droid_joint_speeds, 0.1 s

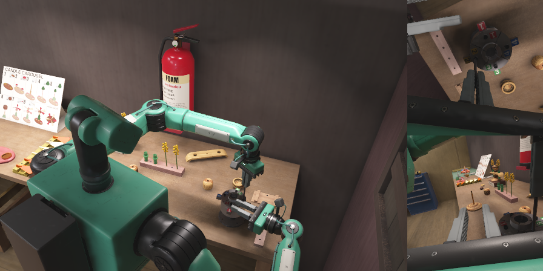R joints 1 43 1 115 -49 75 -70, 437 -229 188, -2 100 0, 100 2 1, 24. L joints 97 -11 -91 70 -83 90 -117, 540 -209 209, 0 0 -100, 31 95 0, 4. Torso joints 658. Base. Camera -334 -578 1085, 68 44 -58, 56 -83 3

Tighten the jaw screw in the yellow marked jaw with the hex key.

[0.00, 0.00, 0.00, 0.01, 0.00, 0.00, 0.00, 0.78, 0.05, 0.04, -0.06, 0.11, 0.02, -0.09, 2.05, 1.00, 0.000, 0.000, 0.000, 0.00]
